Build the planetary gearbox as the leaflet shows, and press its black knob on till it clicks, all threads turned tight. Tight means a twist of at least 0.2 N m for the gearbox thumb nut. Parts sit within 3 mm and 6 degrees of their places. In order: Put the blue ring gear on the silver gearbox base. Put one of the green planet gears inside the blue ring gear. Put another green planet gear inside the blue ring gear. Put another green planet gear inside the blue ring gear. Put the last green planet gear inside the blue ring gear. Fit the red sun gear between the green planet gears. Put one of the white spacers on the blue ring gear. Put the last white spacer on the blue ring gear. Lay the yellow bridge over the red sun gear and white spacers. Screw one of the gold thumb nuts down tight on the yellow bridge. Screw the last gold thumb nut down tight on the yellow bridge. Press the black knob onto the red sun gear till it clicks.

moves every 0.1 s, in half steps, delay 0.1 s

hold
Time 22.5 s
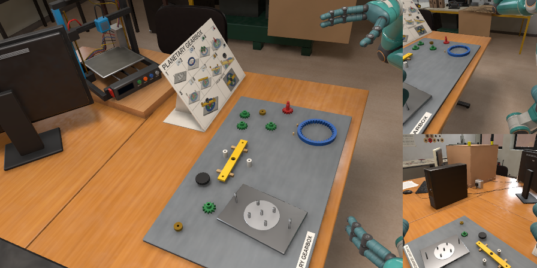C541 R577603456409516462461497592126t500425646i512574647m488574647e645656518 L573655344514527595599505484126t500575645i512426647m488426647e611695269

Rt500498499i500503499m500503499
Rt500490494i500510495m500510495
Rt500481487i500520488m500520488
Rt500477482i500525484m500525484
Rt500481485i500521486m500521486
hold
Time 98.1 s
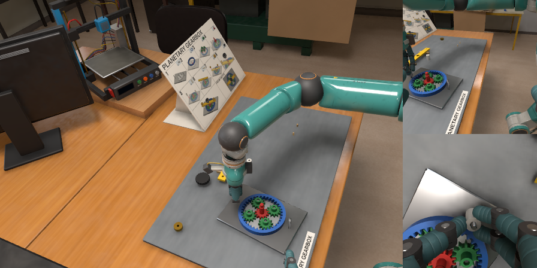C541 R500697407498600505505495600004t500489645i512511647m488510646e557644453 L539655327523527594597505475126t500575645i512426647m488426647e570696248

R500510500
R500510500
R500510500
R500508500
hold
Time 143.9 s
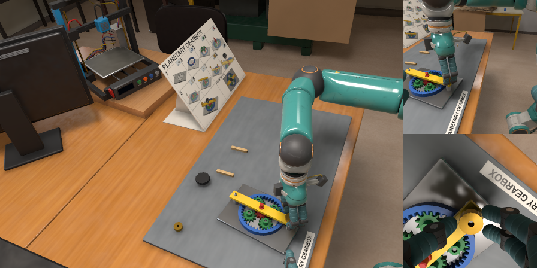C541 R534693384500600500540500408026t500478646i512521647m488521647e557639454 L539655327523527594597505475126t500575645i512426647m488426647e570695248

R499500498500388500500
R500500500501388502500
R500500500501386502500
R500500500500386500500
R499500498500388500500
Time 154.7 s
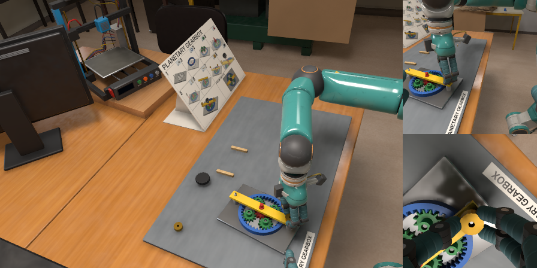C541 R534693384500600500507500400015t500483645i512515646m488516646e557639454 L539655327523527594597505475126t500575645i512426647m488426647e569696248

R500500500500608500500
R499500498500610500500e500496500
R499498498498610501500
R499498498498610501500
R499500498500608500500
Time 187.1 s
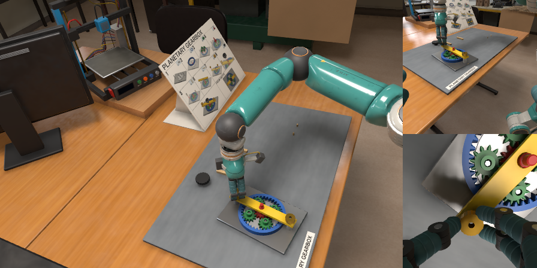C541 R500693408500600500493500400015t500483645i512514646m488516647e551627462 L557655286483527595599505516126t500575645i512426647m488426647e618695227

R498500501500610500500
R498500501500610500500
R498500501500610500500i500491497m500487495
R498500501500608500500
R498500501500608500500
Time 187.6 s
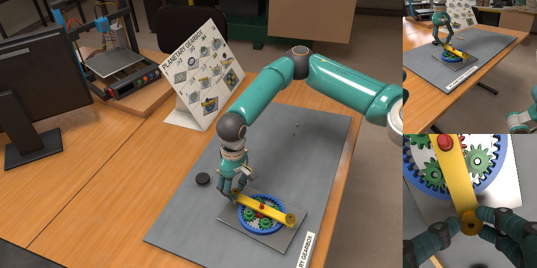C541 R500693408500600500412500452015t500483645i512514646m488516647e551627462 L557655286483527595599505516126t500575645i512426647m488426647e618695227

R499500502500610500500e499494498
R499500502500610500500
R499500502500610500500
R499500502500608500500
R499500502500608500500
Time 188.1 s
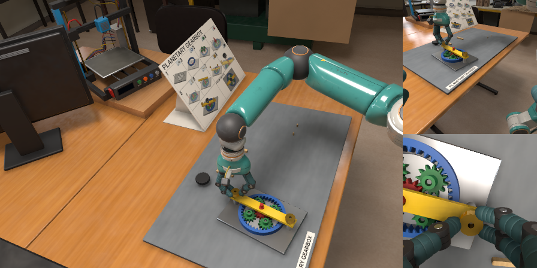C541 R500693407500600500413500549015t500483645i512514646m488516647e551626461 L557655286483527595599505516126t500575645i512426647m488426647e618695227

R501500502500608500500
R501500502500610500500e499494498
R501500502499610498500
R501500502499608498500
R501500502500608500500
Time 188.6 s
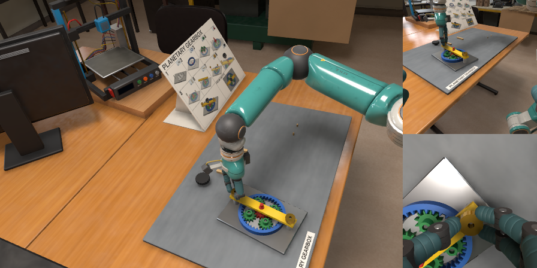C541 R500693408500600500494500600015t500483645i512514646m488516647e551626461 L557655286483527595599505516126t500575645i512426647m488426647e618695228

R501500502500602500500
R502500501500566500500
hold
R502500499500504500500
hold
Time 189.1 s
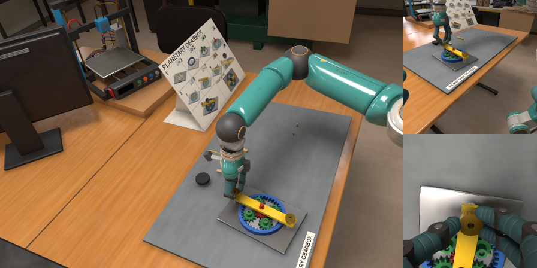C541 R500693408500600500542500591015t500483645i512513646m488516647e551626461 L557655286483527595599505516126t500575645i512426647m488426647e618695228

hold
Rt500511496i500494497m500490496
R502500499500498500500t500504499i500498499m500497499
Rt500499500i500501500m500501500
R502500499499490498500t500498500i500502500m500502500
R502500499499454498500t500497500i500503500m500503500e499494498
R502500499500414500500i500503500m500503500
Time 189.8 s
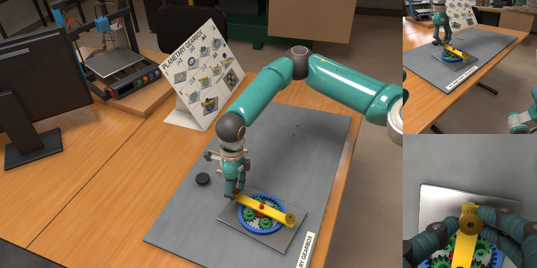C541 R500693408500600500528500596020t500480645i512516646m488518647e551626461 L557655286483527595599505516126t500575645i512426647m488426647e618695228

R500498500501392502500
R500500500501388502500t500500499
R500500500500386500500i500502500m500501500
R501500502500388500500t500499500m500501500
R501500502500388500500i500503501e499496498
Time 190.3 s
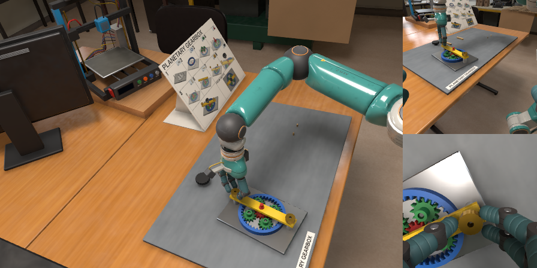C541 R500693408500600500433500575024t500479645i512519646m488520647e551627462 L557655286483527595599505516126t500575645i512426647m488426647e618695227

R501500502500388500500
R500500500500386500500
R501500502500386500500
R500500500501386502500
R500500500501388502500
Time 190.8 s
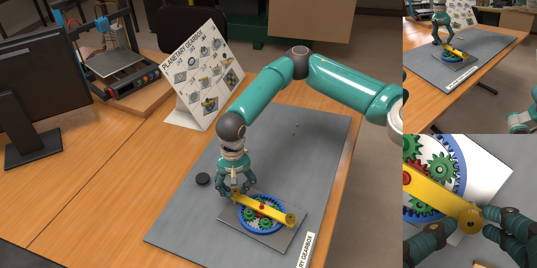C541 R500693408500600500402500481026t500478645i512521647m488521647e551627462 L557655286483527595599505516126t500575645i512426647m488426647e618695227

R500500500500388500500e499496498
R498500501502388499500
R498500501500386500500
R500500500500386500500
R501500502500388500500
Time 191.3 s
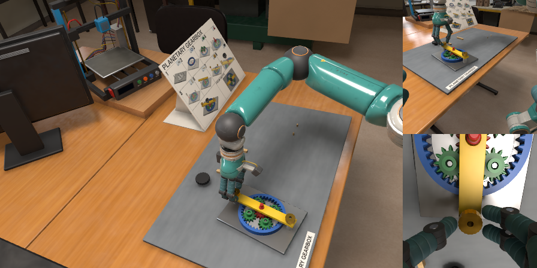C541 R500693408500600500467500406026t500478645i512521647m488521647e551627462 L557655286483527595599505516126t500575645i512426647m488426647e618695227

R498500501501388502500
R498500501501386502500e499496498
R500500500500386500500
R500500500502388499500
R499500498502388499500
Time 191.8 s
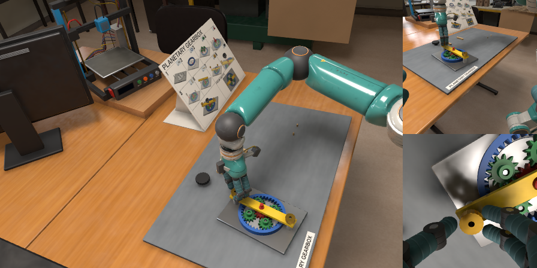C541 R500693408500600500564500424026t500478645i512521647m488521647e551627462 L557655286483527595599505516126t500575645i512426647m488426647e618695227

R499500498500388500500
R500500500500388500500
R500500500501386502500e499496498
R500500500501386502500
R499500498500388500500
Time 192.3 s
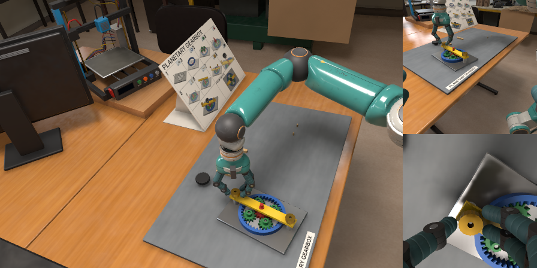C541 R500693408500600500599500517026t500478645i512521647m488521647e551627462 L557655286483527595599506516126t500575645i512426647m488426647e618695227

R500500500500396500500
R500500500500432500500
hold
hold
hold
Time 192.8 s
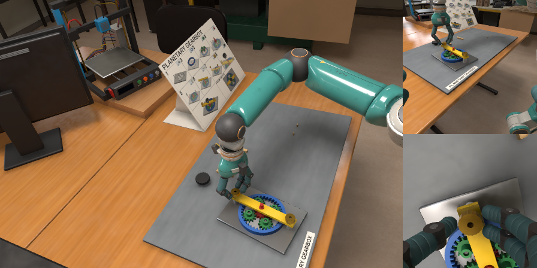C541 R500693408500600500578500562026t500478645i512521647m488521647e551628462 L557655286483527595599505516126t500575645i512426647m488426647e618695227

Rt500504501i500494500m500494500
hold
Rt500505500
R500500500500504500500t500501500i500494500m500494500
R500500500500522500500t500502499i500499499m500498499
R500500500500544500500t500508497i500495498m500494498
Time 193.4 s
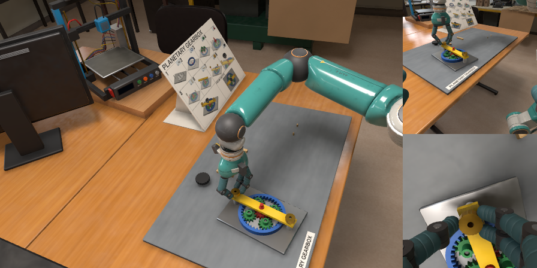C541 R500693408500600500582500557018t500480646i512515647m488516648e551628462 L557655286483527595599505516126t500575645i512426647m488426647e618695227

R500500500500572500500t500514495i500492496m500491496e499496498
R500500500500594500500t500515494i500490496m500489495
R500500500500606500500t500512496i500492498m500491497
R500500500498610501500t500511496i500493498m500491497
R500500500498610501500e502496501
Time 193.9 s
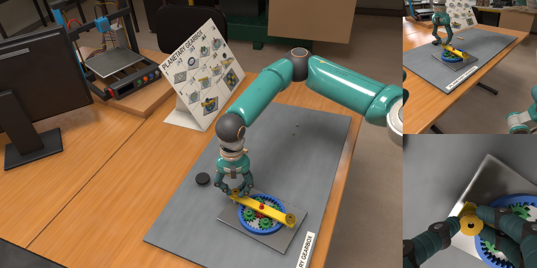C541 R500693408500600501599500487015t500483645i512514647m488516647e551628461 L557655286483527595599505516126t500575645i512426647m488426647e618695227

R500500500500608500500t500511496i500492497
R500500500499608498500
R500500500500608500500
R500500500500610500500t500512495i500491496m500489496e502492499
R500500500500610500500t500513494i500490496m500488495
